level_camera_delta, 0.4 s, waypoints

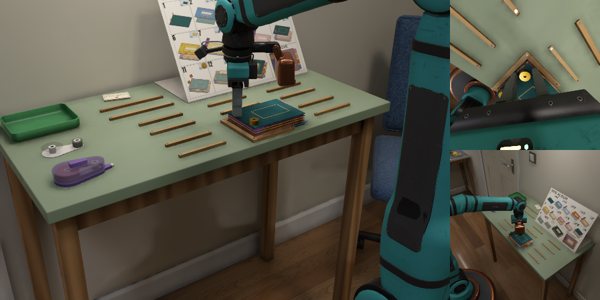R 27 496 1169, 0 100 0, -2 0 100, 30. Camera 1340, 0 46 89, 100 0 0

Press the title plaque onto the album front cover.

R492475502500481501540
